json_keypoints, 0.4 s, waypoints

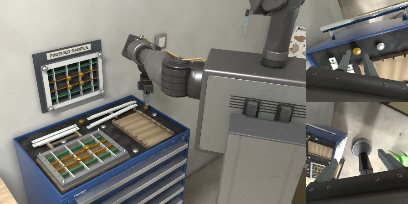R 489 12 497, 0 0 -100, 0 -100 0, 110. L 591 507 47, -1 0 -100, -88 -48 1, 34. Base. Camera -797 114 850, 85 22 -49, 26 -96 3
{"right": {"points": [488.6, 11.7, 617.0, 488.7, 76.8, 497.1, 488.5, -53.2, 496.9]}, "left": {"points": [591.8, 507.3, 167.5, 567.1, 494.0, 47.7, 614.6, 520.0, 47.2]}, "base": [0.0, 0.0, 0.000]}

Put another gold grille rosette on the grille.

{"right": {"points": [488.5, 11.5, 617.0, 488.6, 76.7, 497.1, 488.4, -53.3, 496.9]}, "left": {"points": [590.8, 507.1, 136.1, 567.1, 494.2, 16.1, 614.6, 520.2, 16.2]}}
